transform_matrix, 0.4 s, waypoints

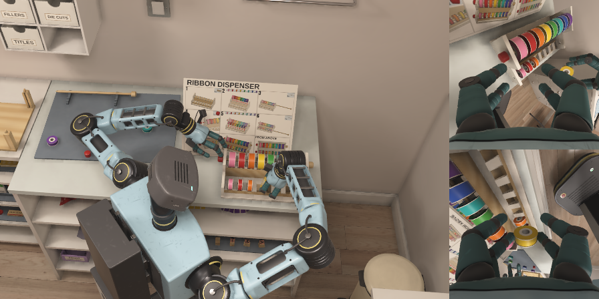R 473 37 145, 2 35 -94, -84 -51 -20, 50, tips 19 -33 131, 19 33 131, -19 29 132, -19 -23 132. L 392 247 171, 49 -41 -77, 31 -74 59, 53, tips 19 34 131, 19 -34 131, -19 -34 131, -19 34 131. Base. Camera -261 -671 1544, 38 51 -77, 81 -58 2
right matrix: 0.543 -0.839 0.015 0.473 -0.790 -0.505 0.346 0.037 -0.283 -0.200 -0.938 0.145; gripper: 0.050; thumb: 0.019 -0.033 0.131; index: 0.019 0.033 0.131; middle: -0.019 0.029 0.132; ring: -0.019 -0.023 0.132
left matrix: 0.817 0.311 0.485 0.392 0.527 -0.744 -0.410 0.247 0.234 0.591 -0.772 0.171; gripper: 0.053; thumb: 0.019 0.034 0.131; index: 0.019 -0.034 0.131; middle: -0.019 -0.034 0.131; ring: -0.019 0.034 0.131
base: 0.000 0.000 0.000

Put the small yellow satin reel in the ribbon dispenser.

right matrix: 0.744 -0.658 0.111 0.488 -0.666 -0.722 0.186 0.077 -0.042 -0.212 -0.976 0.132; thumb: 0.019 -0.034 0.131; middle: -0.019 0.017 0.130; ring: -0.019 -0.009 0.128
left matrix: 0.798 0.466 0.382 0.358 0.583 -0.758 -0.293 0.366 0.153 0.457 -0.876 0.148; gripper: 0.052
